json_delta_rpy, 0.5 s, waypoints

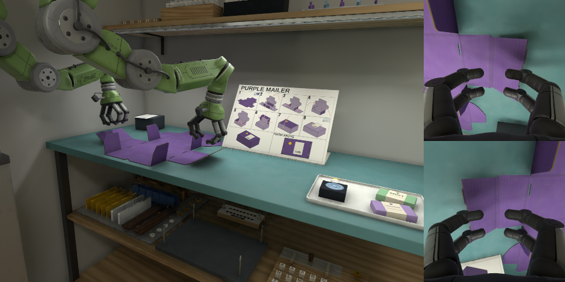R 498 -251 76, 0 21 -98, 0 98 21, 32, tips 19 -24 130, 18 24 130, -18 24 130, -18 -24 131. L 500 207 76, 0 -21 -98, 1 98 -21, 32, tips 19 24 130, 18 -24 131, -18 -25 131, -18 24 131. Base. Camera -308 -733 320, 84 47 -25, 50 -87 3

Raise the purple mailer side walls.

{"right": {"position": {"x": 1.4, "y": -31.2, "z": -32.1}, "rotation": {"roll": 12.0, "pitch": -0.3, "yaw": -0.3}, "grip": 0.59, "thumb": {"thumb_x": 0.0, "thumb_y": -22.5, "thumb_z": 16.5}, "index": {"index_x": 0.0, "index_y": 21.4, "index_z": 16.0}, "middle": {"middle_x": 0.0, "middle_y": 21.4, "middle_z": 16.0}, "ring": {"ring_x": 0.0, "ring_y": -21.7, "ring_z": 15.5}}, "left": {"position": {"x": 2.7, "y": 30.0, "z": -33.1}, "rotation": {"roll": -12.0, "pitch": 0.3, "yaw": 0.2}, "grip": 0.59, "thumb": {"thumb_x": 0.0, "thumb_y": 22.7, "thumb_z": 16.5}, "index": {"index_x": 0.0, "index_y": -21.1, "index_z": 15.6}, "middle": {"middle_x": 0.0, "middle_y": -21.1, "middle_z": 15.6}, "ring": {"ring_x": 0.0, "ring_y": 21.8, "ring_z": 15.0}}}
